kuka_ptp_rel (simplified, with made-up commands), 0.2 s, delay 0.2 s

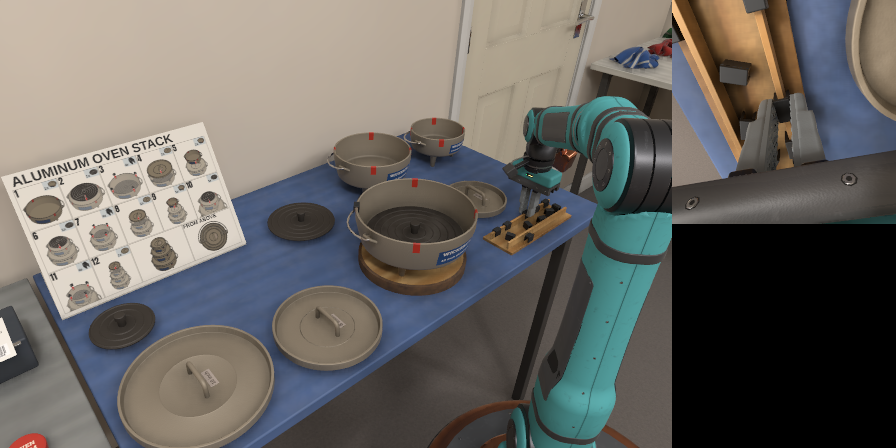R joints 72 -4 117 0 66 43, 226 -500 35, 0 0 -100, 91 -42 0, 12. Camera 154 708 762, 37 -74 -57, -90 -44 -1

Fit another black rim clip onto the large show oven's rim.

PTP_REL {A1 -0.21, A2 -0.44, A3 -1.07, A4 0.00, A5 1.50, A6 0.20}
GRIP(0.0)
